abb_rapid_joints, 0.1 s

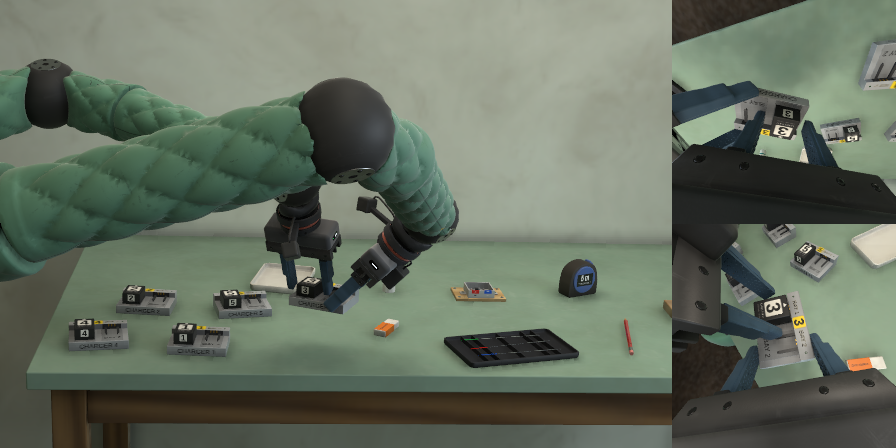R joints -49 124 28 94 158 -66 77, 743 -427 100, -16 65 -74, 97 23 0, 69. L joints 101 -11 -99 80 -100 86 -75, 721 -378 116, 37 9 -93, -24 97 0, 52. Torso joints 541. Camera -676 -1390 703, 79 55 -27, 58 -82 4
T_ROB_R: MoveAbsJ [-49.0,123.6,27.8,94.1,157.6,-66.2,76.8], vmax, fine, tool0;
T_ROB_R: g_MoveTo 69.3;
T_ROB_L: MoveAbsJ [100.8,-10.9,-98.8,79.6,-99.9,86.3,-75.0], vmax, fine, tool0;
T_ROB_L: g_MoveTo 52.2;
Set_torso [541.0];

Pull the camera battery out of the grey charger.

T_ROB_R: MoveAbsJ [-49.0,123.5,27.8,94.0,157.6,-66.3,76.7], vmax, fine, tool0;
T_ROB_R: g_MoveTo 59.4;
T_ROB_L: MoveAbsJ [100.8,-10.9,-98.9,79.7,-100.1,86.1,-75.1], vmax, fine, tool0;
